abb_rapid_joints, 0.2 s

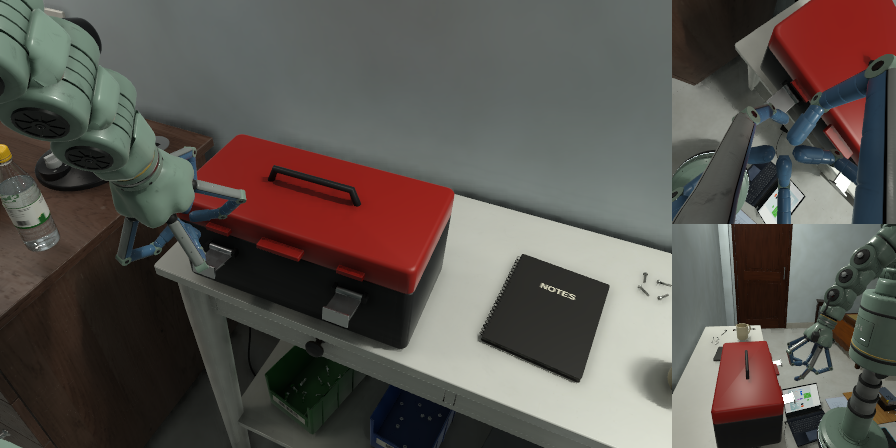R joints -12 15 -32 29 -44 -8 -153, 511 219 184, 42 13 -90, 2 -99 -13, 9, tips 0 0 192, 15 -5 133, 9 13 133, -9 13 133, -15 -5 133. Torso joints 292. Camera 93 -210 703, 67 33 -67, 44 -90 -1
MoveAbsJ [-12.3,15.4,-31.6,28.6,-43.8,-8.1,-153.2], vmax, fine, tool0;
g_MoveTo 8.8;
Set_thumb [0.0,0.2,191.6];
Set_index [15.0,-4.9,133.4];
Set_middle [9.3,12.8,133.1];
Set_ring [-9.3,12.8,133.2];
Set_little [-15.0,-4.9,133.3];
Set_torso [292.0];

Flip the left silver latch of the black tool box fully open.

MoveAbsJ [-19.7,12.7,-27.2,31.1,-52.0,-8.7,-150.5], vmax, fine, tool0;
g_MoveTo 9.1;
Set_thumb [0.0,-0.7,192.3];
Set_index [15.0,-4.9,133.3];
Set_middle [9.5,12.7,133.1];
Set_ring [-9.5,12.7,133.2];
Set_little [-15.0,-4.9,133.2];
